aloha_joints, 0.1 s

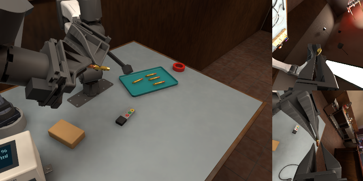R joints 49 1 90 32 71 100, 288 110 310, 27 82 -51, 50 34 80, 19. L joints 24 -63 154 -10 62 -54, 289 145 291, 60 -78 14, 34 41 84, 9. Camera 584 -111 527, -46 64 -62, 79 62 5
[0.419, -1.107, 2.695, -0.174, 1.081, -0.947, 0.12, 0.854, 0.014, 1.579, 0.553, 1.231, 1.739, 0.26]

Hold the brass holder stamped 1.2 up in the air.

[0.419, -1.107, 2.695, -0.174, 1.078, -0.947, 0.05, 0.855, 0.024, 1.568, 0.502, 1.228, 1.374, 0.26]
